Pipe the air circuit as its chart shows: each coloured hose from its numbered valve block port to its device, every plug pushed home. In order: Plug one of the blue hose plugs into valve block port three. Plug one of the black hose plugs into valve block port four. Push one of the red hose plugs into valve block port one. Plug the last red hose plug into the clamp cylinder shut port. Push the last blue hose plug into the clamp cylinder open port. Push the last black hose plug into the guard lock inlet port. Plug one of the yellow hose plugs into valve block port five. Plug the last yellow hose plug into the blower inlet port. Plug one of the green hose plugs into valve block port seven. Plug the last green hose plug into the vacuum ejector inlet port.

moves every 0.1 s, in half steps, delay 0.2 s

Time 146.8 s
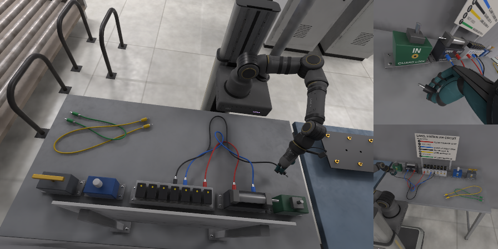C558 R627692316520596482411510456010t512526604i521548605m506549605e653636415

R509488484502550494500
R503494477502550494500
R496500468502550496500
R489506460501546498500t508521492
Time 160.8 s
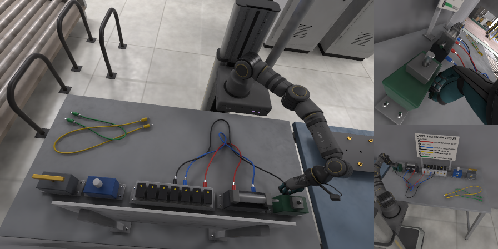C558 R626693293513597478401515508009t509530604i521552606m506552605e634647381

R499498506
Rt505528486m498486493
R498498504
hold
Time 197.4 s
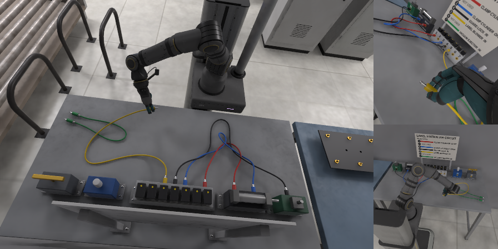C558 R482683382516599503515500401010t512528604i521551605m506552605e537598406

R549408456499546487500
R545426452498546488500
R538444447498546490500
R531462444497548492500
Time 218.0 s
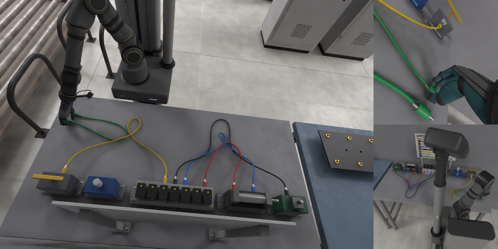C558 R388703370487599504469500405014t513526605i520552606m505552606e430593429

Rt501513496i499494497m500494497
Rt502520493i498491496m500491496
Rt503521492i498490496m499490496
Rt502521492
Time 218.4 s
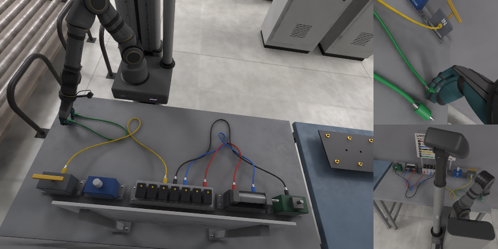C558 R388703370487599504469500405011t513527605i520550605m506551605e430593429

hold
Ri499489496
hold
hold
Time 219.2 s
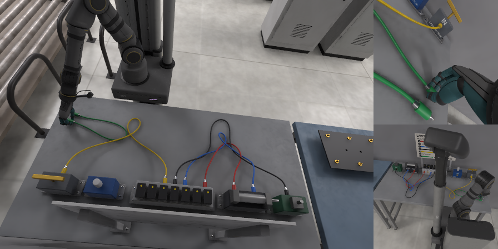C558 R388703371487599504469500405010t512527604i521550605m505551605e430593429

R504456495500494500500
R508440492499486502500
R514424488500476504500
R523412486502466505500
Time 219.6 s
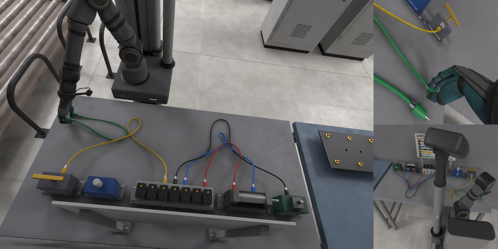C558 R389697370487599503472499404010t512527604i521550605m505551605e433592434

R532404486504460506500
R535400485504456506500
R538398483504454506500
R544404480501452507500
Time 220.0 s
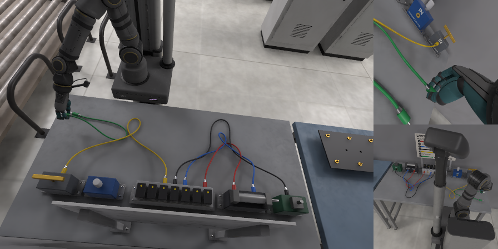C558 R393683367483599501491499400010t513527604i521550605m505551605e446589435

R553414473501452509500
R565428465499452508500
R579442458499452508500
R588452453498454510500e542504503
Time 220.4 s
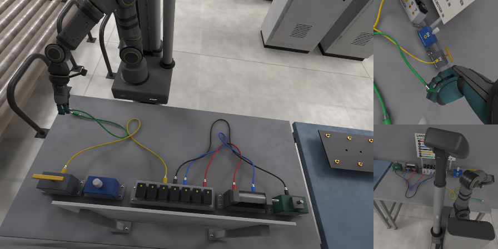C558 R400668364478598496517500401010t513527604i521550605m505551605e456588437

R592458453496454509500e540504504
R593460451496454509500
R593460451494452508500
R593460451494452508500t503521492i497490496
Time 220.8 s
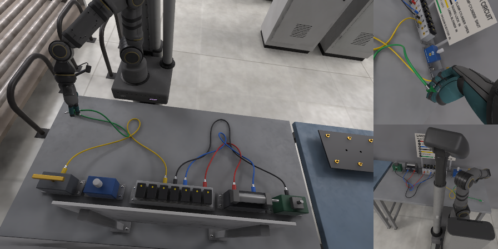C558 R414661356475596489541500409010t512527604i521550605m505551605e463589438

R593460451494452508500
R592460453494454508500
R589462455492456508500
R578466460493460506500
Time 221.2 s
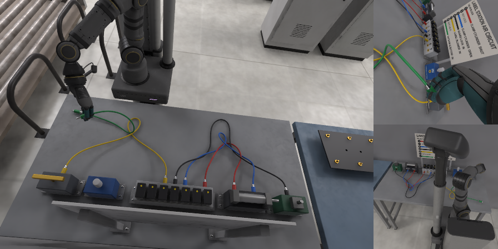C558 R429655348474594480563501422010t513527604i520550605m504550605e464589439

R559474469494468504500
R540482478
R521490487497488501500
hold
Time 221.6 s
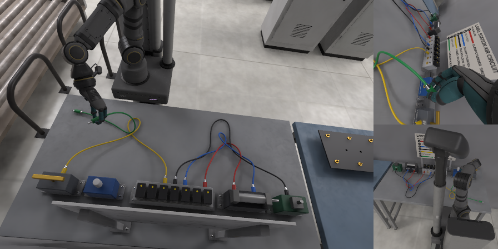C558 R440650343476593472576501435010t513527604i520550605m504550605e463589439

hold
hold
hold
hold
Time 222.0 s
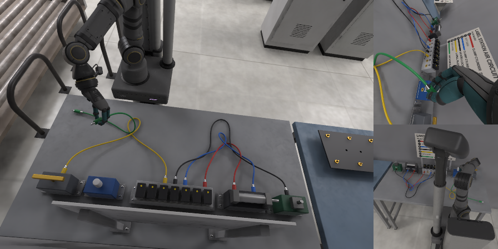C558 R441650342476593471578500437010t513527604i520550605m504550605e463589439

hold
R496502498
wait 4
R508506497501498498500
R519516491503492497500
R539534480506482496500
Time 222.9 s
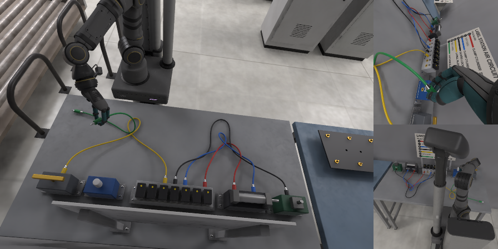C558 R441650342476593471578500437010t513527604i520550605m504550605e463589438

R558550471509474493500
R575564462512468492500
R584572458512464492500
R589576455514460493500
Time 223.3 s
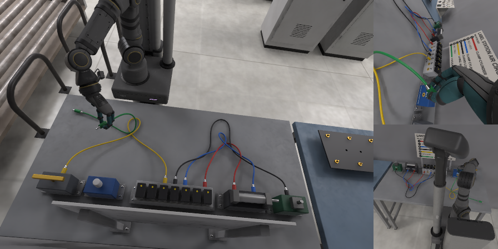C558 R447655339481594472583500445010t513527604i520550605m504550605e454589434

R591576454514460493500e392540406
R593576455514460493500
R591576454514460493500
R591578454516462494500
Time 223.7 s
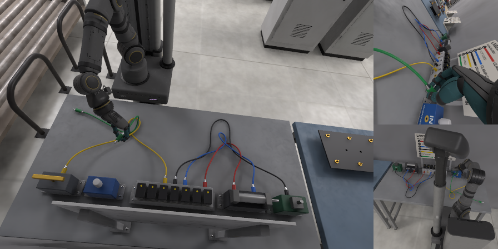C558 R461667332490597477593501463010t513527604i520550605m504550605e437593421

R588578453515462496500
R574576454512468497500
R556572455509476499500
R534556462504486500500
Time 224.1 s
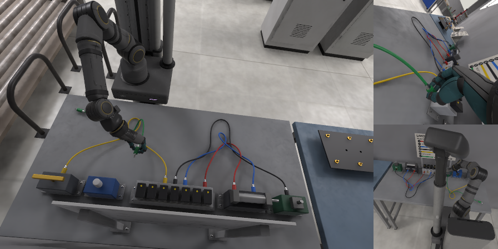C558 R476679325497599484599500484010t513527604i520550605m504550605e433605402

R516538472
R505520483
R500510489
R501504494500500500500
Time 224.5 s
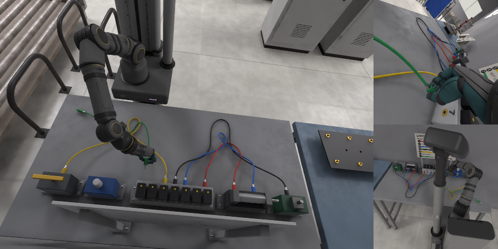C558 R481688320499599487600500492010t513527604i520550605m504550605e434612394

hold
hold
R498500499
hold
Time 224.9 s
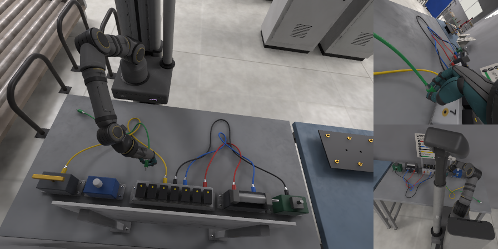C558 R482689319499599487600500492010t513527604i520550605m504550605e434613393

hold
R498502495500498500500
R498504488
R498510475503496499500
R498514464504494500500
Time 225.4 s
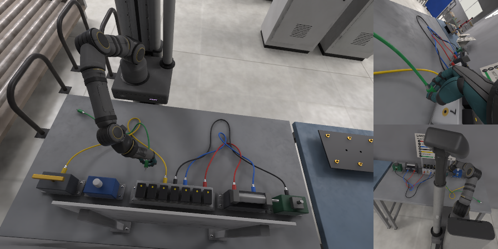C558 R482689318499599487600500493010t513527604i520550605m504550605e434614392

R498518460504494500500
R496516459503494499500
R495512465
R497506471
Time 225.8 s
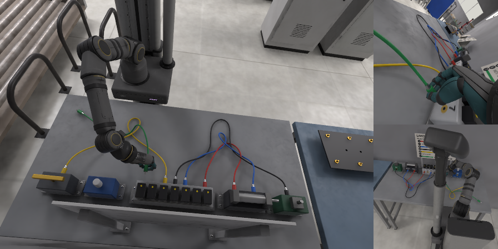C558 R481691313500599489600500496010t513527604i520550605m504550605e436621387

R497502477
R498500480
R498500484
R498498488
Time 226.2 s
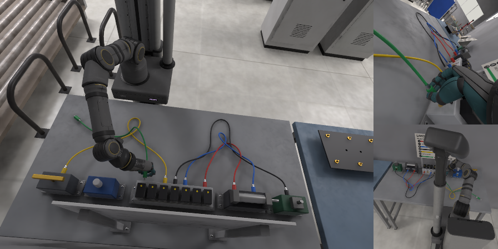C558 R481693308500599490600500497010t513527604i520550605m504550605e438625384

hold
hold
Rt501521492
hold
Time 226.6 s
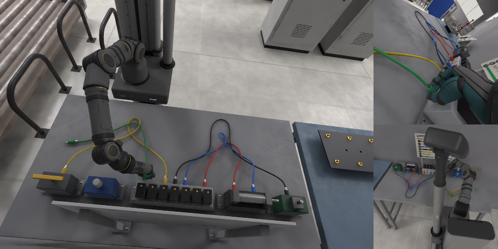C558 R481692307500599489600500497010t513527605i520550605m504550605e438626383

hold
hold
hold
R499500497
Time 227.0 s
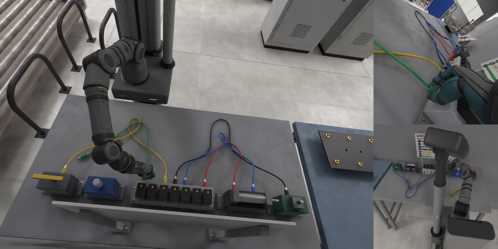C558 R481692307500599489600500497010t512527604i520550605m504550605e438626383

Rt503527487i498487495m500488494
R498500495t503529486i498486494m500487493
R498500495
R499500493
R498500490
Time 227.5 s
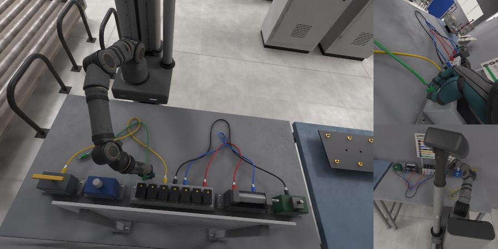C558 R481692306500599489600500497010t513528604i521550605m505550605e438627383

R497502488
R494502484
R492504483
R489502484
